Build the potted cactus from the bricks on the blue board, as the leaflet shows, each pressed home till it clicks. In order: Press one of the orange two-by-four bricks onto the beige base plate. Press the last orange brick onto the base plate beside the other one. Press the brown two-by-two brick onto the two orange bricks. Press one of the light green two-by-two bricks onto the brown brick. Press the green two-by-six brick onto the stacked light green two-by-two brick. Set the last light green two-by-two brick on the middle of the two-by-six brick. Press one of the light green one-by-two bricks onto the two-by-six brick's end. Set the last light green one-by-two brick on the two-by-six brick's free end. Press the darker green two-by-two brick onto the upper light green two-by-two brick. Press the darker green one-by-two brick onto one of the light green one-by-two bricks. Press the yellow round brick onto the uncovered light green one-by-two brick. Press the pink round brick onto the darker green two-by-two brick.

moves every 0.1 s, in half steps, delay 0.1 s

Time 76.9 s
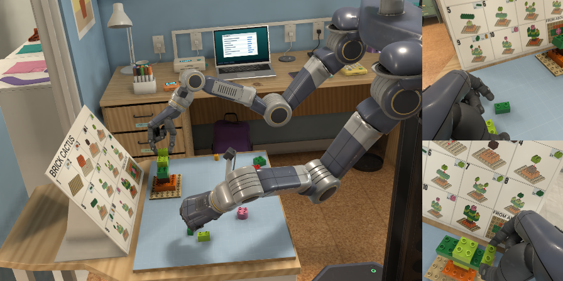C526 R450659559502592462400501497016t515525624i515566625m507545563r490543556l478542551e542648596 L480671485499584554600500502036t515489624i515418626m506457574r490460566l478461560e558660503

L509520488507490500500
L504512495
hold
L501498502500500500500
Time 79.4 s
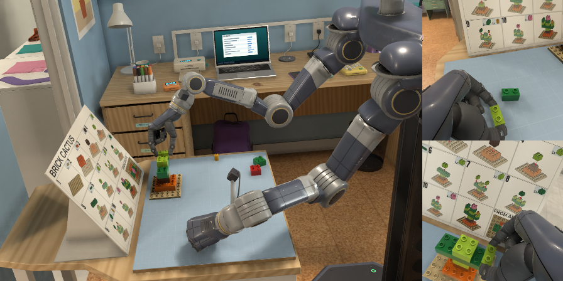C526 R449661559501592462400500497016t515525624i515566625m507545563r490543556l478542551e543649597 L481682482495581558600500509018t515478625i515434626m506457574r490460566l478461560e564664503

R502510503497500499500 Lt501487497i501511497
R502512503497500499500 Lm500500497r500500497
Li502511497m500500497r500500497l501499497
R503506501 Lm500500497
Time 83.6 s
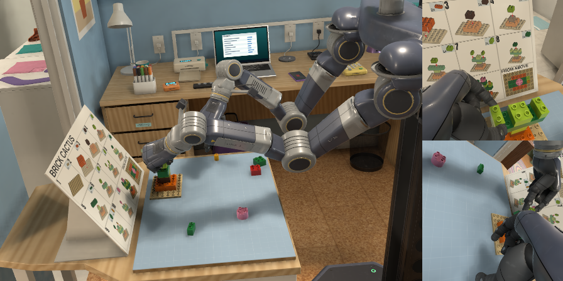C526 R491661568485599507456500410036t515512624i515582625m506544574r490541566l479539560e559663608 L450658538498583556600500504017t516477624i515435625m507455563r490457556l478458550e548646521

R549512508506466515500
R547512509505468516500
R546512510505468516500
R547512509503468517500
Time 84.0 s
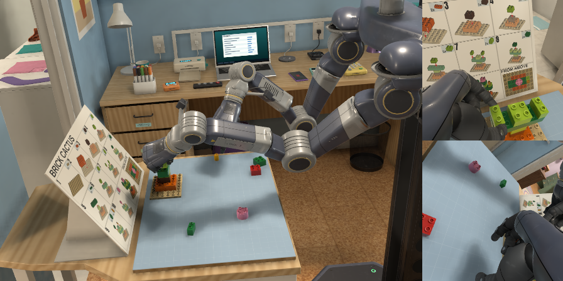C526 R500664570473596506477500403036t515512624i515582625m506544574r490541566l479539560e566667610 L450658539498583556600500504017t516477624i515435625m507455563r490457556l478458550e548646521

R547512509503468517500
R548512511503468517500
R548512511500468516500
R547514512498468515500
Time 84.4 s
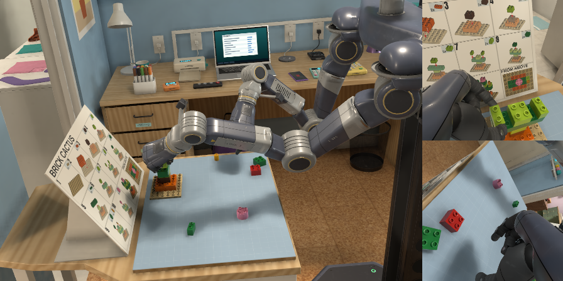C526 R510666572459591499502500400036t515512624i515582625m506544574r490541566l479539560e577671611 L450658539498583556600500504017t516477624i515435625m507455563r490457556l478458550e548646521

R545514513499468517500
R547514512499468517500
R547514512496468516500
R541516510495470515500
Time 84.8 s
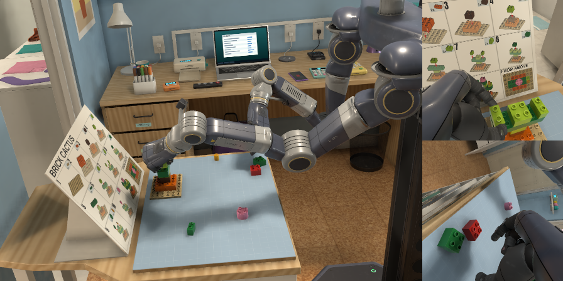C526 R520669574449585486527500404036t515512624i515582625m506544574r490541566l479539560e589674609 L450658539498583556600500504017t516477624i515435625m507455563r490457556l478458550e548646521

R536518509496474512500
R525520506497482507500
R516520504499490503500
R508512502499494503500
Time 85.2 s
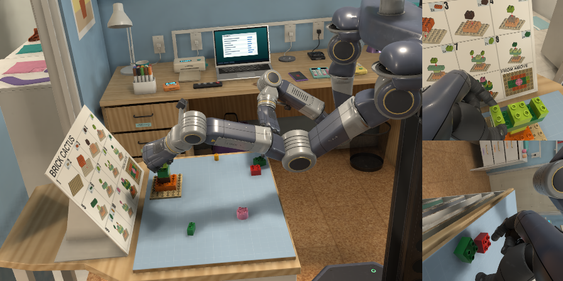C526 R526674576446580474543500410036t515512624i515582625m506544574r490541566l479539560e600675606 L450658539498583556600500504017t516477624i515435625m507455563r490457556l478458550e548646521

hold
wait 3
R502500499
R501502497 L502500496
hold
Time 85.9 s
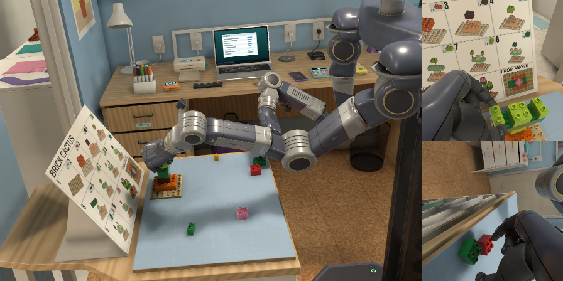C526 R526674576446580473544500410036t515512624i515582625m506544574r490541566l479539560e600675606 L450658539498583556600500504017t516477624i515435625m507455563r490457556l478458550e548646521

hold
hold
R503512501t500505500i500495500 L503502501498504501500
R505524501 L502506503t500488497
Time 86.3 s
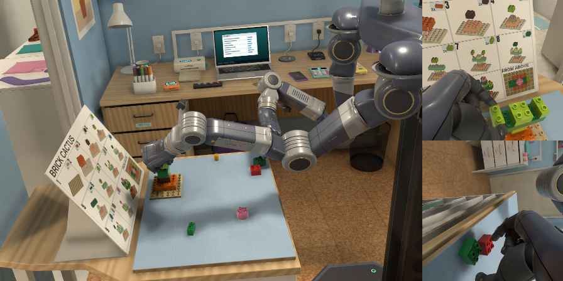C526 R526675576446580473544500410036t515512624i515582625m506544574r490541566l479539560e601675605 L450659538498583556600500504017t516477624i515435625m507455563r490457556l478458550e548646520

R505528501t500505500i500495500 L503506501
R504526500502502499500t500504500i500495500 L503506501
R502520499t500504500i500495500 L502504499
R502512499500500500500i500495500
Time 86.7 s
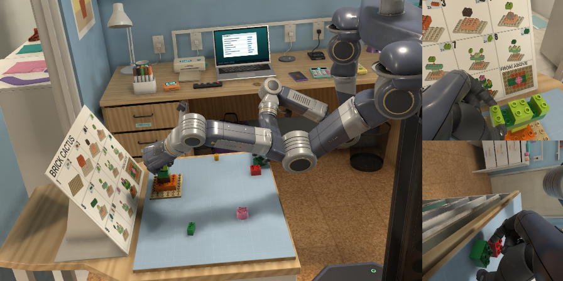C526 R527681576446580474544500410028t515517624i515576625m506544574r490541566l479539560e604675604 L450660538499583556600500502017t515477624i515435625m507455563r490457556l478458550e548647520

Rt500504500i500495500
Rt500504500i500495500
Rt500504500i500495500
Rt500504500i500495500
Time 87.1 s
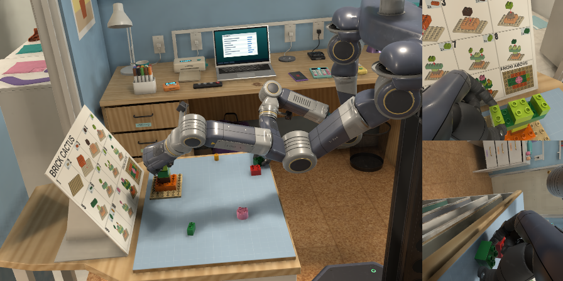C526 R527682576446580474544500410021t515521624i515570626m506544574r490541566l479539560e605675603 L450660538499583556600500502016t515477624i515435625m507455563r490457556l478458550e548647520

Rt500504500i500495500
Rt499500500i500498500
Rt500504499i500495498 L501498502
Rt500509498i501490497m500500497r500500497l500500498
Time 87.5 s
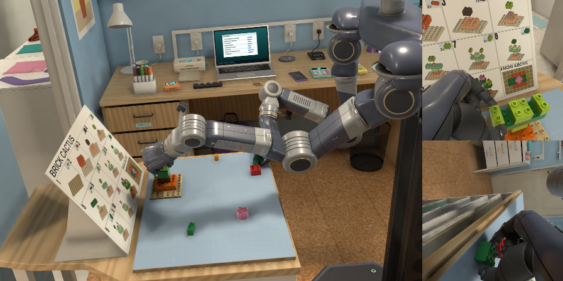C526 R527682576446580474544500410018t515523625i515568626m506544574r490541566l479539560e605675603 L450660538499583556600500502016t515477624i515435625m507455563r490457556l478458550e548647520

Rt501512497i501489497 L503498501
Rm500500497l501500497 L506498499
Rt501512497m500500497r500500497l501501497 L503498498
Rt501511498i502489497m500500497 L502500499
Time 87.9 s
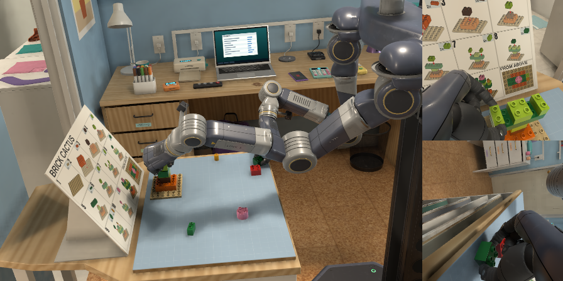C526 R527682576446580474544500410015t515525624i515566625m506544571r490541563l479539557e605675603 L450660538499583556600500502017t515477624i515435625m507455563r490457556l478458550e549647520

Rm500500497r500500497l500500498
Rm500500497r500500497l500500498 L500500500500502500500
hold
Ri501489497m500500497r499501497l500501498 L502500499
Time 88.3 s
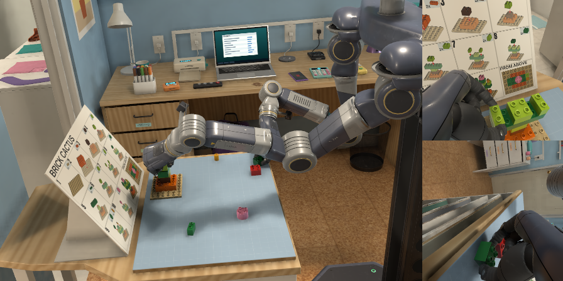C526 R527682576446580474544500410016t515524624i516566625m506544567r491541559l479539554e605675603 L450660538499583556600500501017t516477624i515435625m507455563r490457556l478458550e548647520

Lt501486497i502513496
Rm500500497l500501498 L500500500t501483496i502516495
L499500498
Rm500501498r500501499l500501499 L501498497
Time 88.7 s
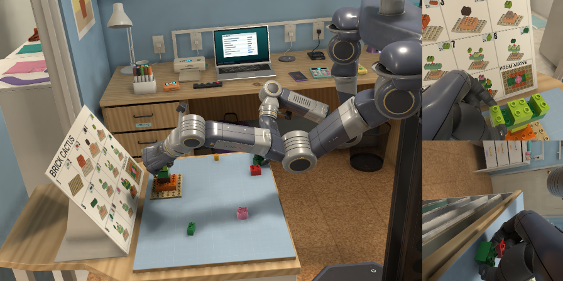C526 R527682576446580474544500410016t515524624i516566625m506544564r490541557l479540552e605675603 L450661538499583556600500501016t516477624i515436625m507455563r490457556l478458550e548647520

L506498499t501482496
L504498500
L501500502
L502504499503500501500e501498506
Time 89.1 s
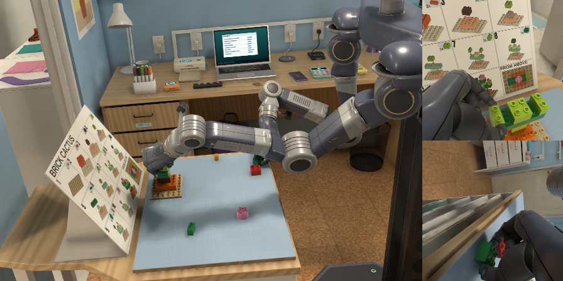C526 R527682576446580474544500410016t515524624i516566625m506545562r490542556l478541551e605675603 L450661538499583556600500501016t516476624i515435625m507455563r490457556l478458550e548647520

L502508496505500501500
L502510496505500501500
L502512496504500500500
hold
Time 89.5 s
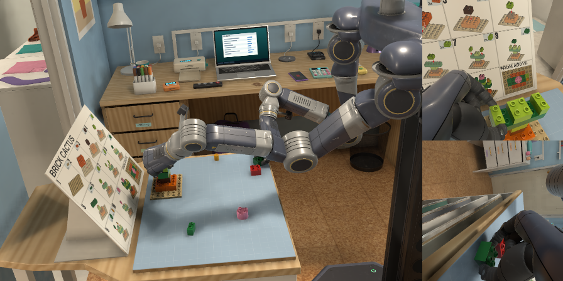C526 R527682576446580474544500410016t515524624i516566625m506545562r490542556l478541551e605675603 L450662538499581559600501501016t516476624i515435625m507455563r490457556l478458550e549647520

hold
L503502501
L503498501t500483496i503517495
hold
L502498499
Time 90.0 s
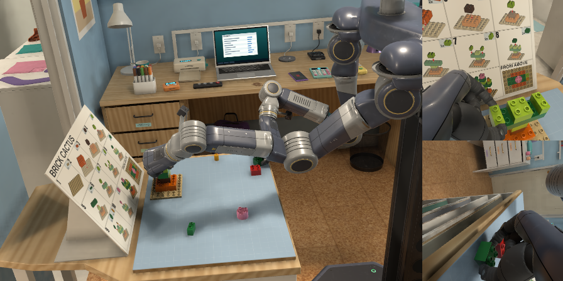C526 R527682576446580474544500410016t515524624i516566625m506545562r490542556l478541551e605675603 L450662538499581559600500501016t516476624i515435625m507455563r490457556l478458550e549647520

hold
hold
R499482498 Lt500491498i501509498
R493464497 L502496499t501500500i500501500
R474452488500504500500 Lt500502500i500499500
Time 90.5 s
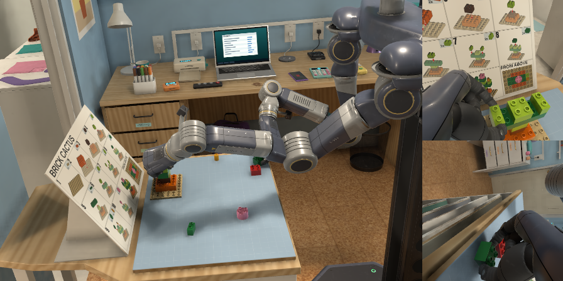C526 R526681576446580474543500410016t515524624i516566625m506545562r490542556l478541551e604675604 L450662538499581559600500501016t516477624i515435626m507455563r490457556l478458550e549647520

R453448479500508500500 L502494499t500503500i500498500
R433450475500512500500 L502478499t500503500i500496500
R423456469500514500500 L503462498500498500500t500507500i500489500m500501503r500501502l500501501
R418462468498514501500 L511464487500488500500t500511500i500486500m500501506r500504503l501502505
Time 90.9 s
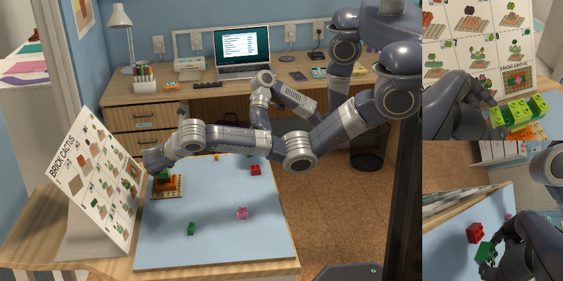C526 R516670572445580477538500408016t515524624i516566625m506545562r490542556l478541551e589674609 L450660538499581559600500502021t516480624i515433626m507455563r490457556l478458550e548646520

R417468466498514501500 L519474473500478500500t499507500m500500507r500501505l500502504
R417470466501514502500 L523490465500470500500m500500506r500501504l501502504
R415470467501514502500 L526506461500466500500m499500506r500500507l500501504
R415470467499516503500 L526514459500464500500r500501505l501500504
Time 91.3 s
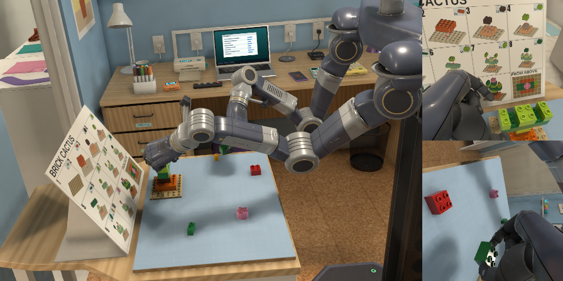C526 R497663565443581483528500404016t515524624i516566625m506545562r490542556l478541551e571669612 L453654533490581558599500517036t515488624i515419626m507456570r490459560l478460555e551649522

R415470467499516503500t502512497r500501499 L526516459500464500500r500500504
R414470465499514503500 L526516459500464500500m500500501l501500502
R414470465498514501500 L526516459500464500500r500500501l500500501
R415474467498516501500 L525516460500464500500
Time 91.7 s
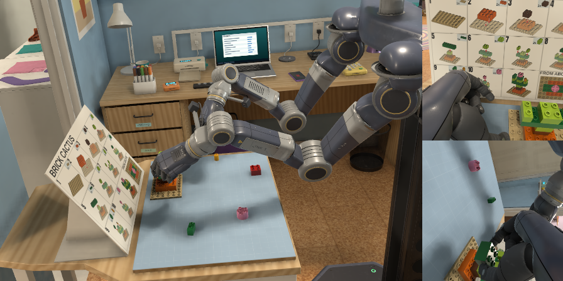C526 R475655557441580491516500401016t516525624i516566625m506545562r490543556l478541551e552657608 L458658522472580552588500547036t515488624i515419626m506456574r490460566l479461559e563659523

R416476469501516502500 L525518460500464500500
R421484470501512502500 L525518460500464500500
R432496473499510503500 L526516461500464500500
R455510483499508503500 L526516461499464498500
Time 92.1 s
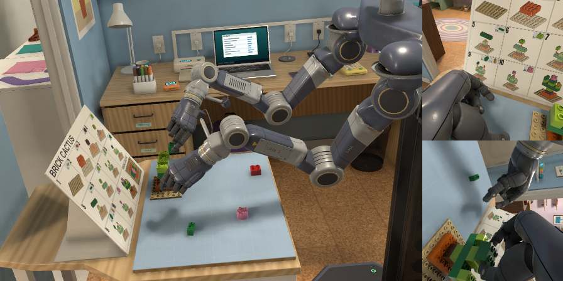C526 R456651550441581497505500400016t516525624i516566625m506545562r490543556l478541551e541646603 L463662512458580543572500570036t515488624i515419626m506457574r490460566l478461559e570663524

R478518494 L526516461499464498500
R495516499501502502500 L524516462500464500500
L524516462500462500500
R503500501 L524518462500462500500
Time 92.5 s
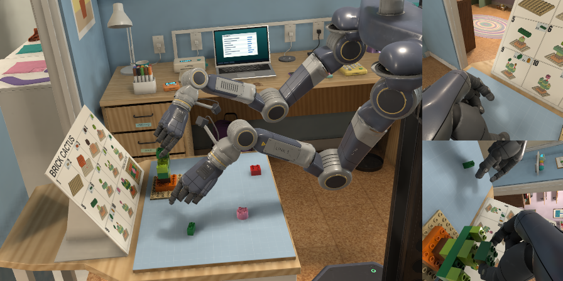C526 R452654548440580499502500400016t516525624i516566625m506545562r490543556l478541551e541646602 L467666503448580529549500587036t515488624i515419626m506457574r490460566l478461559e575665524

L524520462499464498500e512502509
L521520464499468498500e508500509
L518518471500472500500
L514520480500480500500
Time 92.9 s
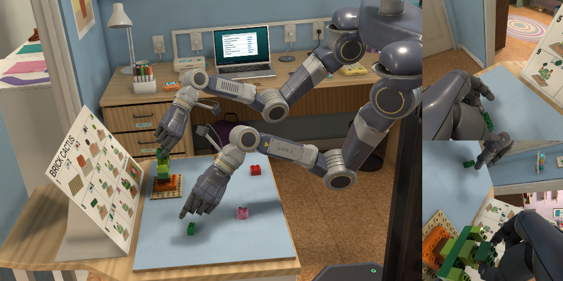C526 R452654548440580499502500400016t516525624i516566625m506545562r490543556l478541551e541646602 L472671494443581515525500597036t515488624i515419626m506457574r490460566l478461559e578666525

L509522488500488500500
L506514494
L503502498
hold
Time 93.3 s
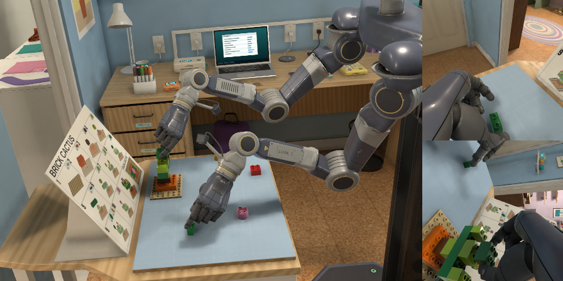C526 R452654548440580499502500400016t516525624i516566625m506545562r490543556l478541551e541646602 L473675492442581510517500599036t515488624i515419626m506457574r490460566l478461559e579667524

hold
R503502501501498502500 L502512499t500495500i500505500
R503506501 L502524499499500498500
R503508501501498502500 L502528499t500495500
R502508499t500511498 L500528500t500496500i500506500
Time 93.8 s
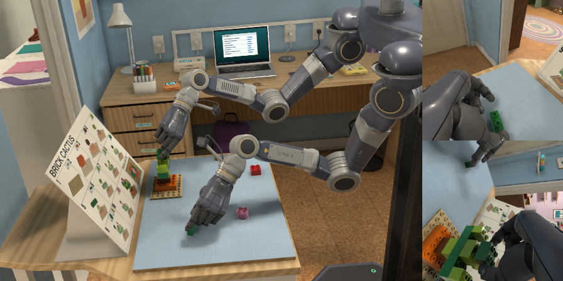C526 R452655548440580499503501400016t516525624i516566625m506545562r490543556l478541551e541646602 L473677492442581510517500599031t515485624i515422626m506457574r490460566l478461559e580667524

R502504499 L503520501t500496500i500506500
L503512501i500506500
R503500501 Lt500496500i500507499
Lt500496500i500507499
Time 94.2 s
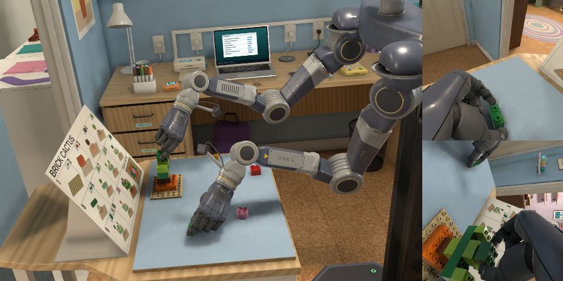C526 R452656548439579499504501400016t516524624i516566625m506545562r490543556l478541551e541647602 L473682492442581510517500599024t515481624i515428626m506457574r490460566l478461559e581668522

Lt500496500i500506500
Lt500496500i500504500
Rt501515496i502486496m500500501 Lt500498500i500501500
R500500500t502525492i504476492r500500501 Lt500494499i500505498m500500498r500500498l500500499
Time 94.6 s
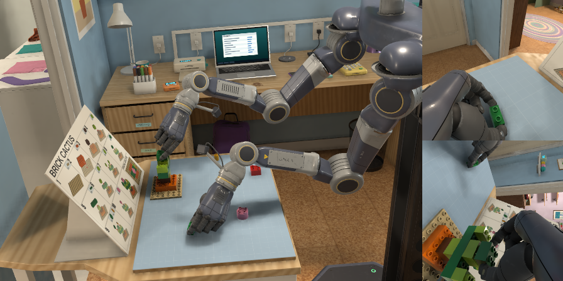C526 R452656548439579499504501400016t516525624i515566625m506545562r490543556l478541551e541647602 L473682492442581510517500599018t515478625i515434626m506457574r490460566l478461559e581668522

R497500499t503533487i505469487 Lt500490498i501509497m500500497r500500497l501500497
R500502500 Lt501489498i502510497m500500497
R504504500i504468486 Lt501488497i502511497m500500497r500500497
R504508500r500500499 Lm500500497r500500497l501499498
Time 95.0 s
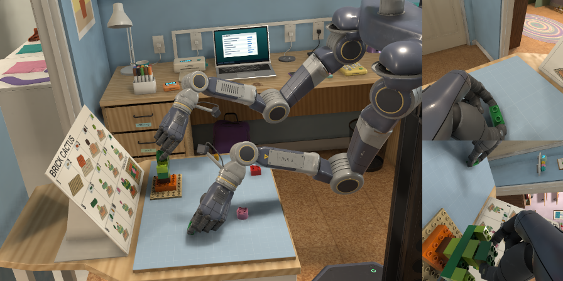C526 R451656548439579499504501400014t515526624i516566625m506545563r490543557l478541551e541647602 L473682492442581510517500599016t515477624i516435625m506456571r490460563l479461557e581668522

R503510501m500500499 Lm500500497l501500498
R503514501499500498500 Lm500500497r500500497l500500498
R503520501 Lm500500497l500500498
R503524501
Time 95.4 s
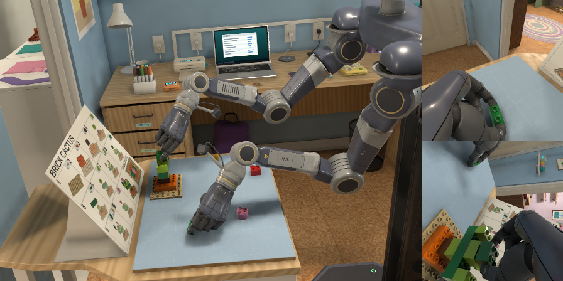C526 R452657548439579498504500400014t514526624i515566625m506545563r490543556l478541551e542647602 L473682492442581510517500599016t515476624i516435625m506456568r490460561l479460555e581668522

R501526502499500498500 Lt501489498m500500497r500499497l500499498
hold
Rt507532488
R500512500 Lm500499498r499499499l500499499
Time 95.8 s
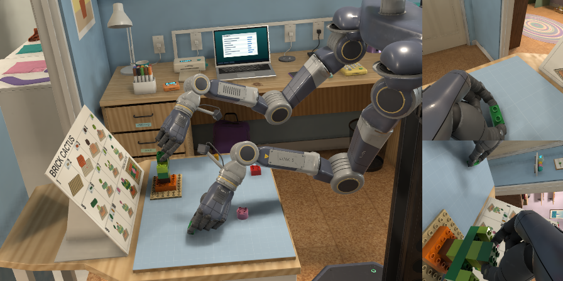C526 R452658548438579497503499400014t513526623i515566625m506545562r490543556l478541551e543648602 L473682492442581510517500599016t515476624i516435625m506456564r490459557l479459552e581668522

R503500501
R503500501
Lr500498499
hold
